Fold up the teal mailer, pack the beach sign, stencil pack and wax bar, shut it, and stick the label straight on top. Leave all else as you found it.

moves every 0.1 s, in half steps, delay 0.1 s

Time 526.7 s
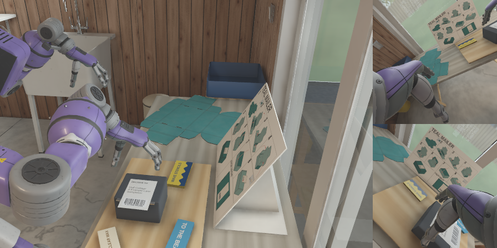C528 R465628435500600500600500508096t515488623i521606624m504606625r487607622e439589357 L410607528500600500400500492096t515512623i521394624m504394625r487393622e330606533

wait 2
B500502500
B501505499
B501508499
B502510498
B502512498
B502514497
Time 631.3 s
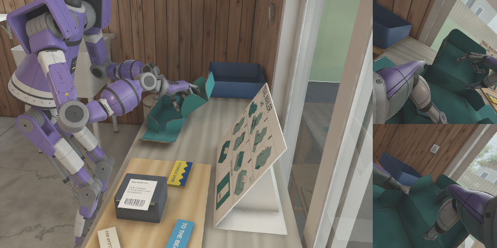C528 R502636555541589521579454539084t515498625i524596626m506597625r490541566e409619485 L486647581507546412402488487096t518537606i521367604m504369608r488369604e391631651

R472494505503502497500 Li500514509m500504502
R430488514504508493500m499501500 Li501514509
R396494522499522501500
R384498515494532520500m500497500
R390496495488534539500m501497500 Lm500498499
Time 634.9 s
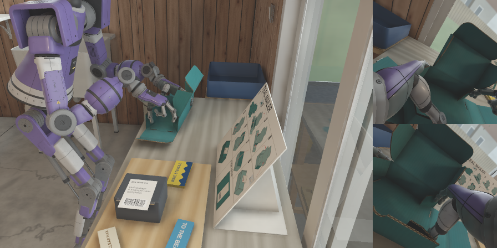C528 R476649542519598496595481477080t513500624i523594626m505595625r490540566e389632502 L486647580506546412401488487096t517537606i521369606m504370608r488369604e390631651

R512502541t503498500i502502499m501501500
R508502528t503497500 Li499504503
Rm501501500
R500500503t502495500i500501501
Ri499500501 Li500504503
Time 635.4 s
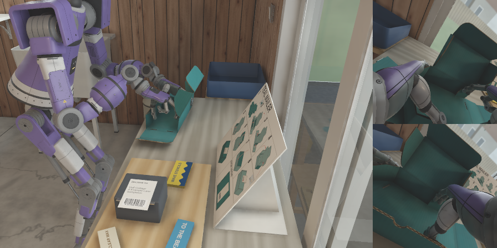C528 R478649549519598495595481477080t515500625i525596625m506595625r490540566e393633509 L486647580506546412402489487096t517537606i521369606m504370608r488369604e390631651

Rt502495499
Rt501497500i499499500m501500500
Rt500506501i499495501m500496500r500500498
Rt500515501i499492501m500492500r500500497
Rt500521500i499490501m499490499r500500497
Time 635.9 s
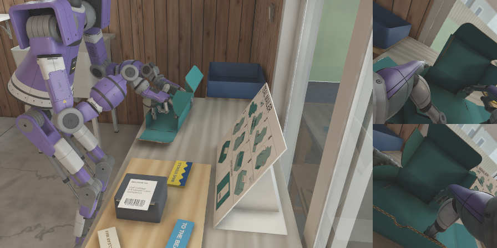C528 R478649549519598496595481477075t515502626i523593626m507592625r490540565e393633509 L486647580506546412402489487096t517537606i521370607m504370608r488369604e390631651

Rt501514499i500493500m500494499r500500497
Rt500502499i500499500m500501500r500500497
Rt500492500i500504500m500505501r500500497 Lt483496501
R501498499t500489500i500505500m500506501e504498493
R500484500t500489500i501505499m500506500r500500501e509498495
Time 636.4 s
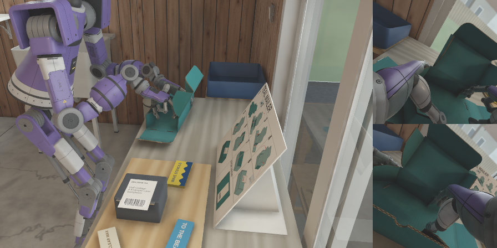C528 R478649549519598496595481477059t515514626i523588627m506588625r490540560e393633509 L486647580506546412402489487096t517537606i521370607m504370608r488369604e390631651

R497466500501500501500t500487499i501507499m500508500r500500504e516498502
R497450503503500509500t500487499i501508499m500507500r500500506e531498515 Li501504502
R496442504504498516500t500489499m500505500e548496524
R489448508504496521500t499491499m500503500e548494526 Lt482496500
R477464505504492524500t499496499e538492516
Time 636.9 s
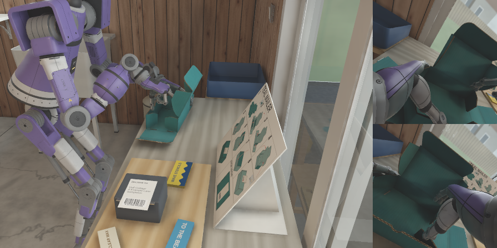C528 R476638549512599498597488478086t515496625i524597625m506597625r490540566e399633511 L486647580507546412402489487096t517537606i521371607m504370608r488369604e390631651

R460480499508478526500t500500499e520492486
R452496482512466527500t500502500e498490449 Li500502502
R456504445514460523500e470486417
R469506410515464513500e447482404
R481508385518480505500e423480402
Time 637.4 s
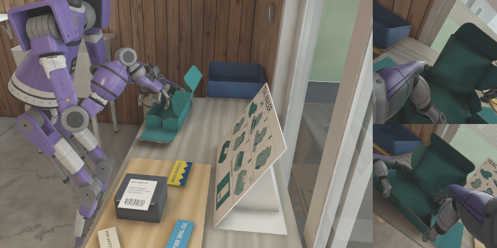C528 R465635543491599506600509502087t515495624i524598625m506598626r490540566e401630504 L486647580507546412402489487096t517537606i521371607m504370608r488369604e390631651

R488510375518498499500e410478420
R497518373520520492500e398482449 Li500502501
R502524393517532489500
R503518434511526492500
R503508475
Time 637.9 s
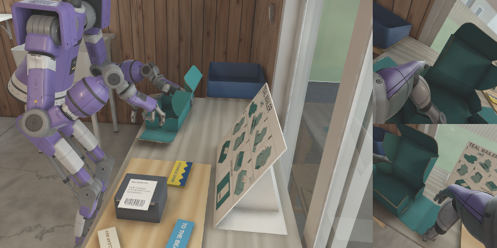C528 R464638515497597523600504494087t515496624i524598625m506598626r490540566e379626487 L486647580507546412402489487096t517537606i521371607m504370608r488369604e390631651

R503502497
hold
R497504497t500504500i500497500m500497500 Li501501501
R489516483503506497500t500510500i500491500m500492500 L497520497
R475532466509514497500t500511500i500489500m500488500 L496520499
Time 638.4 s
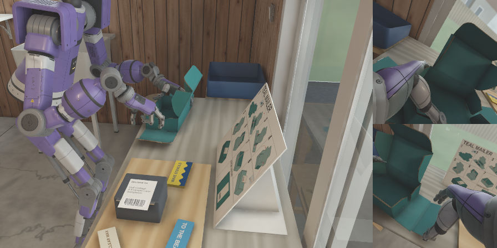C528 R463639513499597524600503492082t515498624i524595626m506596626r490540566e376626487 L486647580506546412402488487096t517537606i521370607m504370608r488369604e390631651

R460548447514522495500t500504500i499499500m500498500
R453560440516524493500t500514500i499494500m500494499r500500498 L494520497
R467566457510518493500t500501500i499500500m500499500r500499500
R490560490506506497500t500510500i500494500m500493500r500500499 Li500502502
R505544514507502499500t500496500i501499500m500499500r500500501 Lt483495501
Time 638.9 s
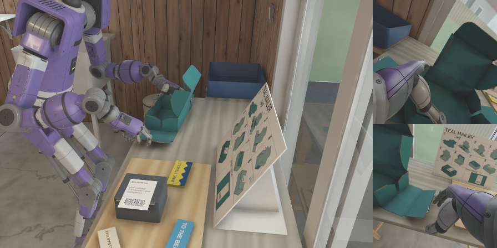C528 R455652502508594533597500477061t515511624i523586626m506587625r490540566e356624493 L485647581506546412402489487096t517537606i522370607m504370608r488369604e390631651

R509522527516500496500
R509506536527494491500i500501500 Li500503502
R511502540536488485500e494500506
R512502538537482481500e497498500
R512504536530478477500e501498496
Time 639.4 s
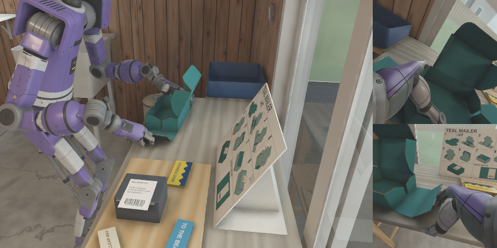C528 R457656511513584552598496482062t515508625i523585626m506586625r490540566e354625496 L485647581506546412402489487096t517537606i521370607m504370608r488369604e390631651

R512500536515472475500e507498490 Li500503501
R513496537501466472500e514500486
R515490536488458467500i501501500e526500478
R518488536482448461500e537500472
R518486530481442460500i502501499e550500471
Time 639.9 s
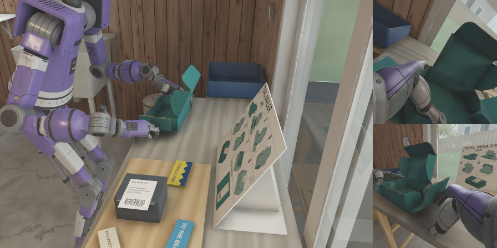C528 R460655520515578560596473511062t515508625i523585626m506586625r490540566e356625494 L485647580506546412402488487096t517537606i521370607m504370608r488369604e390631651

R519484526480438459500e561502471
R519484520480436459500i502501500e568502473
R520482515480436459500 Lt482495502
R517474506484440460500
R514466503489444463500i501502500 Li499502502
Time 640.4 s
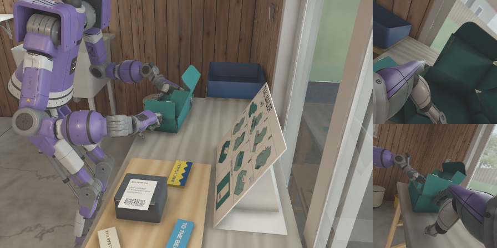C528 R465650525514583554560450562062t515508625i524584625m506586625r490540566e372625487 L485647580506546412402489487096t517536606i521371607m504370608r488369604e390631651

R511464506495450466500 Lt482495501
R511468514498458472500i500504500
R508482528500472483500 Li500502502
R505492537502486490500
R502500528i500504500 Lt482495501
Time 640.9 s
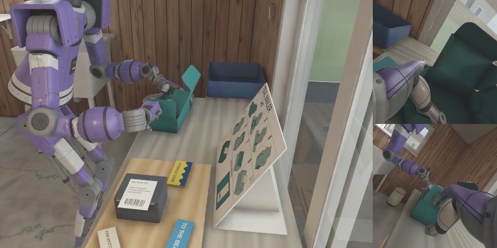C528 R467643529514581556520442579062t515508625i524584625m506585625r490540566e386624483 L485647580506546412402489487096t517536606i520370607m504370608r488369604e390631651

Ri500506500
Ri501509500
Ri501510500m500503501 Li501503502
R501504510t500503500i501499501m500498501
R508508526496500501500t500509500i501492501m500492501 Li501503501
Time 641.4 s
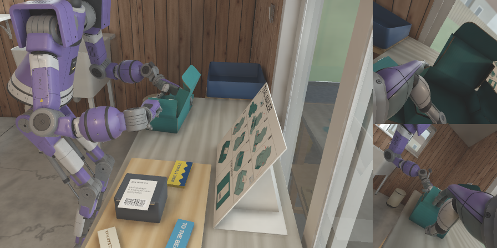C528 R467643531515581557519441578059t515508625i523581625m506584625r490540566e387624485 L485647580506546412401489487096t517536606i521370607m504370608r488369604e390631651

R512510541490500504500t500512500i501489500m500488500
R512512544479500507500t500511500i500488500m500488500 Lt482495500
R509506538472500508500t500511500i500490500m500488500
R509502533467502509500t500510500i500502500m500501500
R508504528466502508500t500502500i500499500m501500500 Li500502502
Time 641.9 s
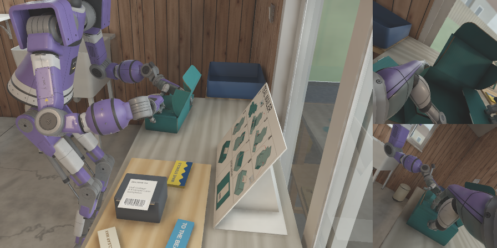C528 R469643539511588546520453586027t515524625i524565625m506567625r490540566e391624485 L485647580506546412402488487096t517537605i521371607m504370608r488369604e390631651

R509506524467502506500t500501499i500498499m500499499r500500499
R508508517470502506500t500502498i499495499m500496499r500500497 L499520499t482494502
R505512511473502507500t501508498i500495500m500495499
R503516506476500507500i500497500r500500497
R501516501484500504500t500508499r500501498
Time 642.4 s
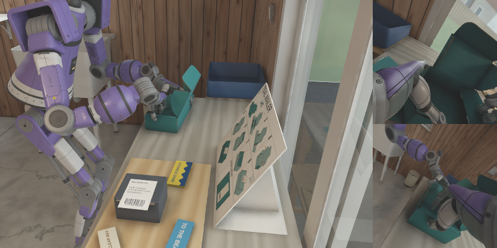C528 R470644542506598520523479595025t515524624i524564625m506565624r490540563e399622484 L485647580506546412402488487096t516537606i521370607m504370608r488369604e390631651

R501518499
R499516496
R500514494503500500500
R500512492506500500500t501508499i499497500m500497500r500500499 Li500502501
R500512492507502499500t501508498i499496499m500496499r500500498
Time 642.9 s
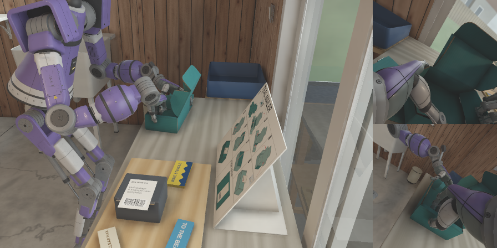C528 R470647541505598517522482596020t515528624i524563625m507564624r490541562e400621483 L485647581506546412402488487096t516537606i521370607m504370608r488369604e390631651

Rt501509498i499494499m499495499r500501498
R500506497503500500500t501509498i499493498m499494498r500501498
Ri499493498r500501498
Rt501510497i499493498m500494498
Rt501511497i499493498m500494498r500500498
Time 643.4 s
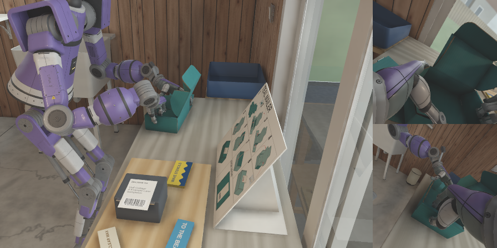C528 R470648540506598520522480595014t515532623i523560625m506560624r490542558e398621483 L485647580506546412402488487096t516537606i521371607m504370608r488369604e390631651

Rt501512497i499493498m500494498
Rr500501499 Li501501501
R503508500491500503500t501505499i500497499m500498499
R504520499477500505500t500499500i500501500m500501500r500500501
R504526499466500508500i500501500m500501500
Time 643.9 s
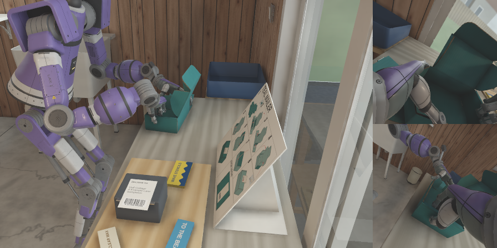C528 R470648540505599516523484596012t515533623i523560625m506560624r490543557e399621483 L485647581506546412402488487096t516537606i521370607m504370608r488369604e390631651

R503524500462500509500t500498500i500501500m500501500
R501516499469502508500
Rt500499500i499498499 Li500501501
Ri499497499
Ri499496499
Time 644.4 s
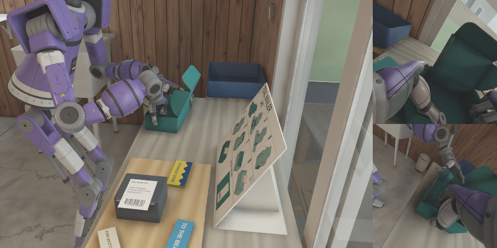C528 R470651540500600494523506597020t515530623i523565625m506565625r490543558e406620484 L485647581506546412402488487096t516537606i521370607m504370608r488369604e390631651

Rt500499501i500499500m500500501r500499502
R502510493497500503500t500501501i501500500m500501500r500498508
R502510493494500503500t500502501m500501500r500498508 Li499502501
Rt500503501i500499500
Rt500504500m500500501
Rt500505500
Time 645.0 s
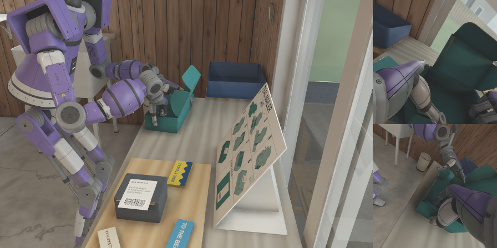C528 R470651540499600492523508597020t515532625i524568626m506567625r490540565e407619485 L485647581506546412402488487096t516537606i521370607m504370608r488369604e390631651

Rt500505500
R500508494507500499500t501507498i499494499m500495498
R499506493520500498500t502519492i498487496m499488495r500500498 Li500501500
R499504490531500495500t504531485i497481494m499483493r500500497
R499502490537502492500t504532484i497481493m499484493r500500497
R499502490538502491500i498481493m499484493r500500497
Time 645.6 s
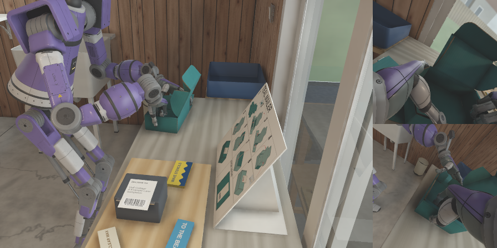C528 R470651539502600503522496597015t515536624i523566626m506566625r490541563e403620483 L485647580506546412402488487096t516537606i521370607m504370608r488369604e390631651

R499500490537502492500 Li501501501
R500500492533500494500i498482494r500501497
R502500493530500494500m500485493
R503498494523502495500
R503498497513502499500r500501497
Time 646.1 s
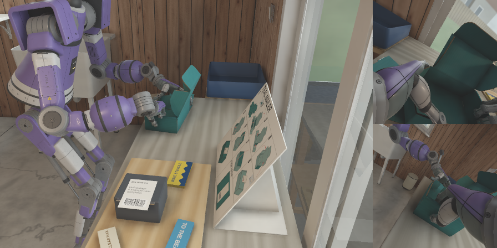C528 R470651538509594532521467592011t515538623i524564625m505564625r490543560e393622483 L485647580506546412402488487096t516537606i521370607m504370608r488369604e390631651

R501498499
hold
hold
R501498499503500500500
R500498500503504492500
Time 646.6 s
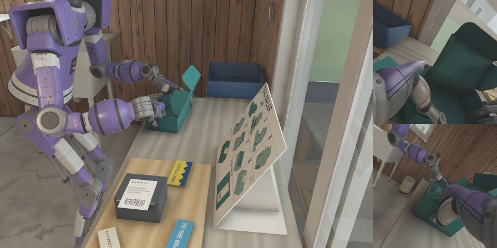C528 R470651538510592537521462590009t515538623i523563625m505563624r490544558e392623483 L485647580506546412402488487096t516537606i521370607m504370608r488369604e390631651

R497498500503508483500
R496498499503512477500e452512513 Li500501502
R496500501505512473500t504528487m500488495r500499498
R496502501505512473500
R496502501508510476500 Li499502501
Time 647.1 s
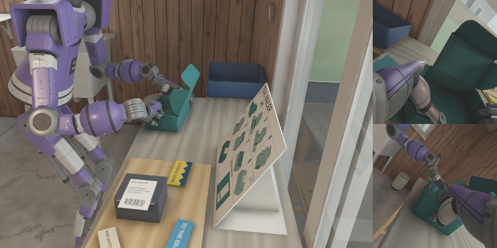C528 R470651538527589537521457588005t515541622i523560624m506561624r490543557e384625485 L485647581506546412401489487096t516537606i522370608m504370608r488369604e390630651

R497502500507508482500i498487495m499486493 Lt481494501
R499502501506506486500 Li499502500
R500502500504504493500
hold
R501500501501500499500t504526487m500484491
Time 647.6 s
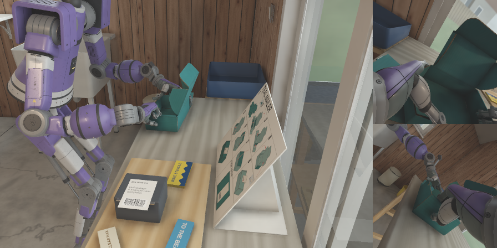C528 R469651538541583538521451585005t514541623i523560624m505562625r490543556e376626489 L485647580506546412401489487096t516537606i521371607m504370608r488369604e390630651

R501500501
hold
Li499501501
R501500501500498500500
R504500504493494510500
R506500506485492520500 Li499501500
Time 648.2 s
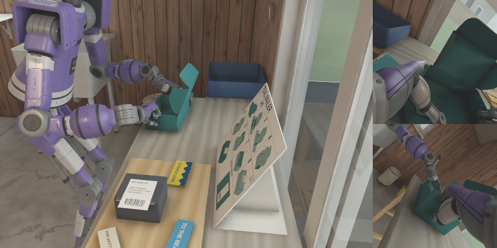C528 R469651538541583538521451585005t514541622i523560624m506562625r490543556e376626488 L485647580506546412401489487096t516537606i521371607m504370608r488369604e390630651

R506500506483492522500
R506502506483494519500
R506502506484494518500
R506502506484494518500 Li501500501
R506504506485496520500
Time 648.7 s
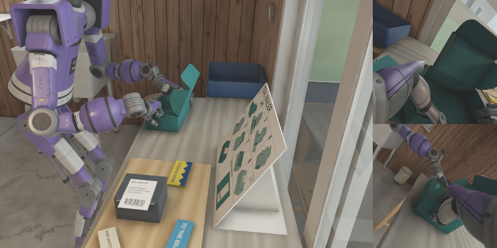C528 R470651538524593527522468592004t514541623i522560624m506561624r490543556e386624484 L485647580506546412402488487096t516537606i520370606m504370608r488369604e390630651

R504504507485496520500
R503504506484496518500
R503504506484496518500m499487494 Li501502502
R501506504490498513500
hold
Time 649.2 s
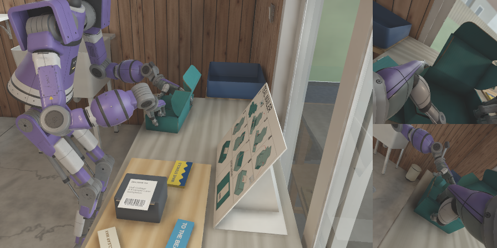C528 R470651538509598515523484596004t514540623i522559624m506559623r490543554e396621483 L485647580506546412402488487096t516537606i520369607m504369608r488369604e390631651

R500508503499500504500t504528486i499489496m500489495 Li501502501
hold
hold
R500504500501500501500t502522490i499492497m500492496 Li501502501
R500500500500500500500t501508497i500497499m500497499
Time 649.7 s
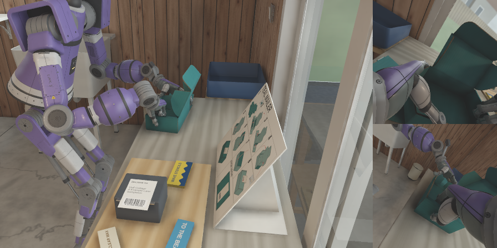C528 R470651539508599513523486596004t514540623i523559624m505559623r490543555e398621483 L485647580506546412402488487096t516537606i521370607m504369608r488369604e390631651

R500500500499500499500t500499500i500501500m500501500r500500499
R501500501t500499500i500501500m500501500r500500499 Li501502501
R501498501t500499500i500502500m500502500 Li501502501
R503494500t500499500i500502500m500502500
R501486499t500498500i500503500m500503500 Lt481493502
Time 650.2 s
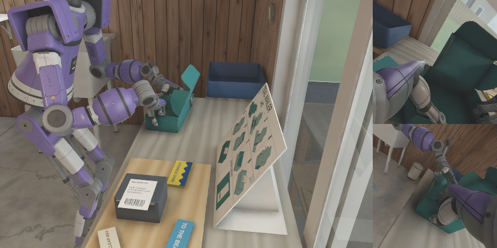C528 R470651539509599512522486596010t514537624i523561624m505561623r490543554e397621483 L485647581506546412402488487096t516537606i522371607m504369608r488369604e390631651

R501480499t500498499i500501500m500501500
R500480500t500497500i500499500m500499500r500499502
R501480501t501495501i500500501m501499501r500498506
R503464503499502501500t501495501i500501501m501501502r500498507
R506448506497504503500i501502500m501502501r500499508
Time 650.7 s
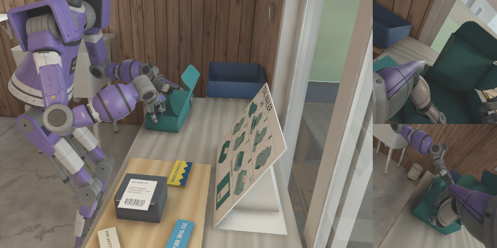C528 R470646539509599512523486596015t515532624i523563625m505562624r490541558e398620482 L485647581506546412402488487096t516537606i522371607m504369608r488369604e390631651

R511452520490508507500t500498500
R516472537483512511500i500501500r500500504 Li500501502
R520494556479516512500
R523512564477518511500
R519534557480516511500
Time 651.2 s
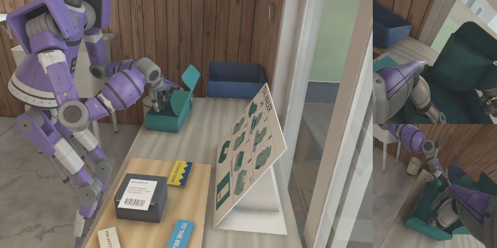C528 R473638547502600499533500595020t515529624i523564625m506564625r490540566e409619485 L485647581506546412402488487096t516536606i521370607m504369608r488369604e390631651

R512552541486510508500 Li500502501
R505564520493506504500
R503568509
R500558500
R500544500 Li500502500
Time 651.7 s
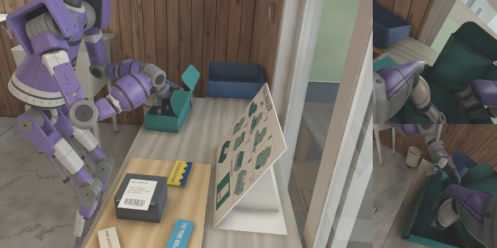C528 R475652554496599490539511591020t515529624i523564625m506564625r490540566e414622494 L485647581506546412402488487096t516536606i521370607m504369608r488369604e390631651

R501532499
R501526499 L499518499
R501520499 L501510499501502496500i500501501
R500520497i501502501 L503500500501502499500t481494501
Ri501504502m500502501 L505492509510506496500
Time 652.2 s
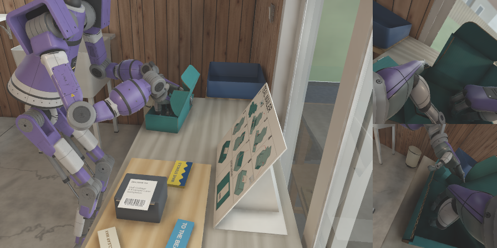C528 R475657554497600492539509592018t515529624i523561624m506563624r490540566e411623494 L485647580506547412402487487096t513535607i521370606m504369608r488369604e390631651

L509490524521512491500
Ri501506503m501503502 L517492561538522485500t491497500i500501501
R499520493i501507503 L524494594553530483500i500499500
Ri501508503m501504502 L525484607563536481500t496499500
Ri501509502m500504502 L519468592565538481500t509503500
